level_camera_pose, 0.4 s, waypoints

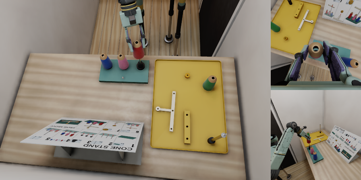R -70 719 487, 12 82 -56, -98 0 -20, 41. Base. Camera 938, -10 93 36, 99 11 0
R482680372512582444402500480041 B500500500

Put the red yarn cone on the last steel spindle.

R482694371512582444402500480025
